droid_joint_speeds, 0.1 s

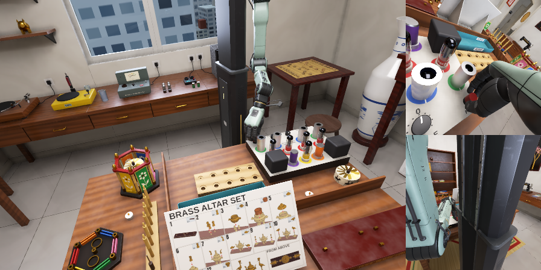R joints 116 -3 95 -22 -61 39, -175 -403 95, 0 0 -100, -86 -51 0, 19, tips 19 36 149, 31 73 150, 8 74 150, -13 48 80. Torso joints 793. Base. Camera -710 -1263 818, 22 80 -56, 94 -33 -10

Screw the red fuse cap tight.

[-0.29, 0.16, -0.17, -0.58, -0.57, 1.29, 0.97, -0.002, 0.021, -0.003, 0.000, 0.010, -0.004, 0.000, 0.014, -0.003, 0.000, 0.000, 0.000, 0.000, 0.000, 0.000, 0.00]
